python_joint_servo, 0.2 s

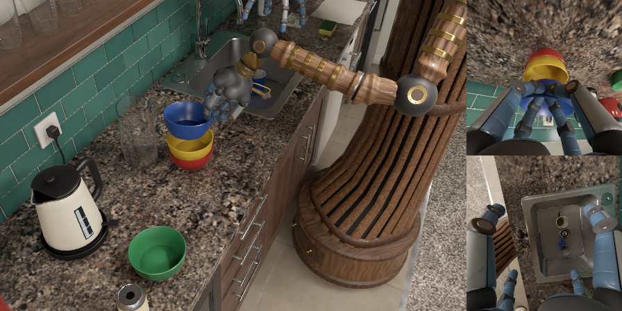R joints 83 74 -115 147 -127 79 -13, 419 -248 295, 20 15 -97, -13 -98 -17, 195, tips 0 -110 179, 109 0 179, 0 109 179, -109 0 179. L joints 42 35 -81 98 20 -74 -14, 756 74 178, 51 -14 -85, -41 83 -38, 4, tips 0 14 177, 13 3 177, -1 -11 179, -12 -1 179. Torso joints 661. Camera 1047 1095 1012, -24 -68 -69, -94 33 1
right.servo_j([1.445, 1.287, -2.014, 2.569, -2.224, 1.372, -0.223])
right.gripper.move(0.195)
right.move_thumb(0.000, -0.110, 0.179)
right.move_index(0.109, 0.000, 0.179)
right.move_middle(0.000, 0.109, 0.179)
right.move_ring(-0.109, 0.000, 0.179)
left.servo_j([0.736, 0.613, -1.409, 1.718, 0.341, -1.300, -0.240])
left.gripper.move(0.004)
left.move_thumb(0.000, 0.014, 0.177)
left.move_index(0.013, 0.003, 0.177)
left.move_middle(-0.001, -0.011, 0.179)
left.move_ring(-0.012, -0.001, 0.179)
torso.move(0.661)

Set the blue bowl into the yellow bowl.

right.servo_j([1.444, 1.287, -2.014, 2.569, -2.225, 1.373, -0.222])
left.servo_j([0.745, 0.595, -1.423, 1.702, 0.311, -1.278, -0.239])
left.gripper.move(0.000)
left.move_thumb(0.000, 0.007, 0.173)
left.move_index(0.001, -0.005, 0.170)
left.move_middle(0.000, 0.007, 0.167)
left.move_ring(0.008, 0.003, 0.166)
